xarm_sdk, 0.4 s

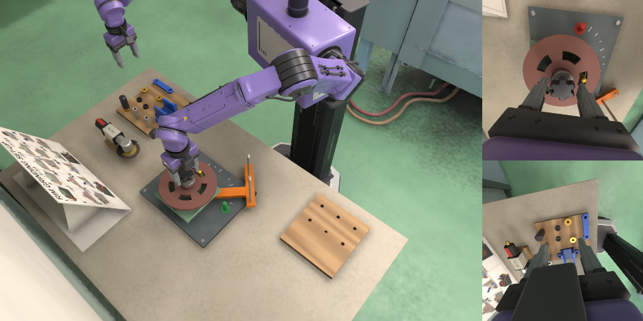R 510 -359 1022, 0 0 -100, -96 -26 0, 59. L 562 157 974, 0 -1 -100, -98 -17 1, 58. Base. Camera 735 807 1965, -28 -50 -82, -84 54 -4
right.set_servo_cartesian([509.7, -358.7, 1021.7, -180.0, 0.2, -74.6])
right.set_gripper_position(536)
left.set_servo_cartesian([562.4, 157.0, 973.7, 179.7, -0.2, -80.0])
left.set_gripper_position(523)
base.move(0.0, 0.0, 0.0)

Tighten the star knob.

right.set_servo_cartesian([509.9, -358.8, 1021.4, -180.0, 0.2, -74.6])
left.set_servo_cartesian([561.8, 157.3, 973.7, 180.1, -0.3, -122.9])
left.set_gripper_position(47)
